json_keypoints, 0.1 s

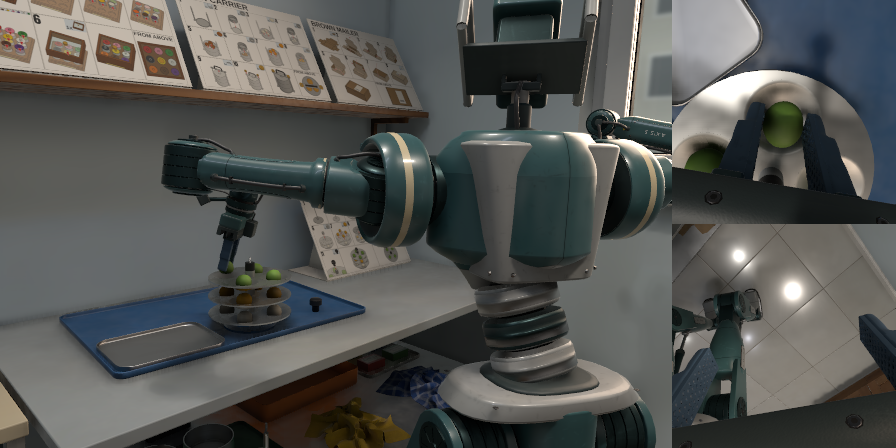R 269 -382 271, 0 0 -100, 0 -100 0, 110. L 457 446 147, 9 24 -97, 93 -36 0, 30. Base. Camera -722 510 419, 95 -26 -15, -26 -97 2
{"right": {"points": [269.6, -381.9, 390.5, 269.5, -316.9, 270.5, 269.5, -446.9, 270.5]}, "left": {"points": [445.7, 416.9, 262.7, 480.2, 436.7, 146.7, 433.6, 455.0, 146.8]}, "base": [0.0, 0.0, 0.000]}

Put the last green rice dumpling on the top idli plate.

{"right": {"points": [269.5, -382.0, 390.5, 269.4, -317.0, 270.5, 269.4, -447.0, 270.5]}, "left": {"points": [446.3, 415.8, 252.7, 480.6, 435.7, 136.8, 434.8, 453.6, 136.7]}}
